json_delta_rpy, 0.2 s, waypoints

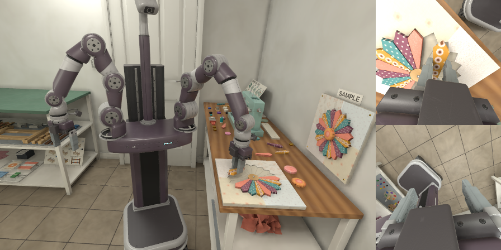R 93 -393 128, 0 0 -100, -56 -83 0, 94. L 377 342 64, -2 1 -100, -98 -17 2, 24. Base. Camera 1017 -108 576, -88 29 -38, 30 95 3

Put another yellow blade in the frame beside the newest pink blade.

{"right": {"position": {"x": -0.1, "y": 0.0, "z": 0.0}}, "left": {"position": {"x": 26.6, "y": -7.1, "z": -10.7}, "rotation": {"roll": -0.2, "pitch": -0.6, "yaw": -9.5}, "grip": 0.20}, "base": {"forward": -0.2, "left": 0.1, "turn_left": 0.0}}
